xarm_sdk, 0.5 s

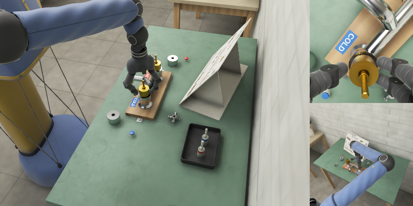R 738 -175 113, 1 0 -100, 86 51 1, 45, tips 0 -33 176, 15 34 178, -15 33 178. Base. Camera 977 -978 894, -16 67 -72, 98 20 -3
arm.set_servo_cartesian([737.9, -175.0, 113.3, 179.5, 0.0, 120.6])
arm.set_gripper_position(249)
arm.move_thumb(0.0, -33.4, 176.0)
arm.move_index(15.2, 33.8, 177.5)
arm.move_middle(-15.2, 33.5, 177.7)
base.move(0.0, 0.0, 0.0)

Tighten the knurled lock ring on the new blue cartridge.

arm.set_servo_cartesian([739.9, -176.0, 112.9, 179.8, 0.1, 174.9])
arm.set_gripper_position(263)
arm.move_thumb(0.0, -35.5, 177.0)
arm.move_index(15.2, 33.8, 178.5)
arm.move_middle(-15.2, 34.4, 177.5)
base.move(0.0, 0.1, 0.0)
